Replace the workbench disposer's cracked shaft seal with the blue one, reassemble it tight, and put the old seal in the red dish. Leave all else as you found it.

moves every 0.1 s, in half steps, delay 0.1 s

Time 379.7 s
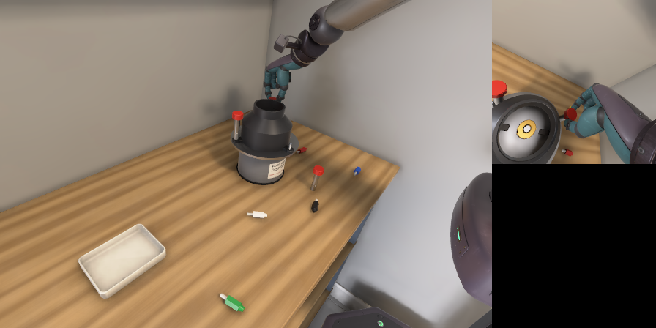C536 R525572431499600499449500586011t517529625i515566626m507545563r490542557l478541551e579474343

R498498499501614498500
R498496499501624498500
R498496499501630498500
R499498498501632498500
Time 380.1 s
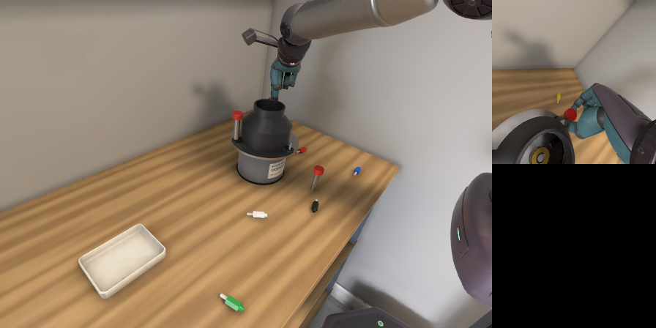C536 R525572431498600499513501599011t516529624i515565625m507545563r490543556l478541551e555496324

R499498498501634498500
R499498498499634496500
R501498498497630497500
R501498498497592497500e505548614
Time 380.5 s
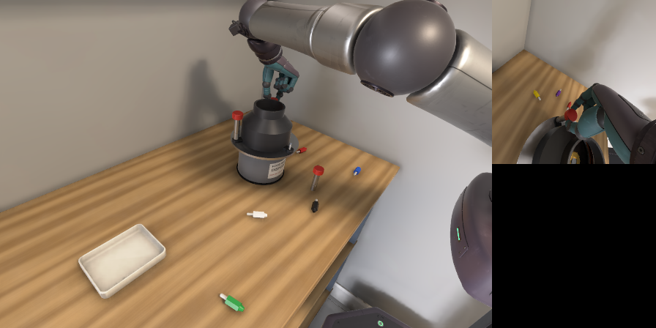C536 R525572431498600501582501557011t514529624i515565626m507545563r490543556l478541551e545516334

R503498497498548499500
hold
hold
hold
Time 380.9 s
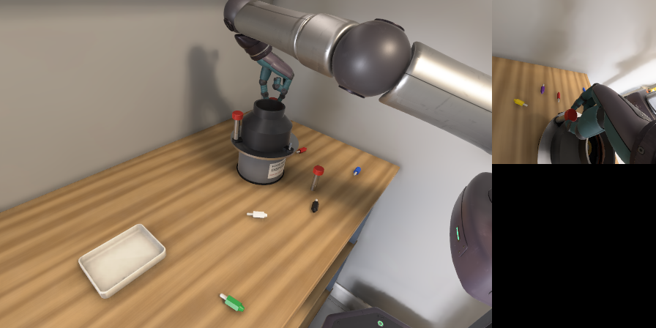C536 R525572431499600501598500520011t515529624i515565626m507545563r490543556l478541551e545522347

hold
hold
hold
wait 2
R504498499500494500500t501510498i501491498
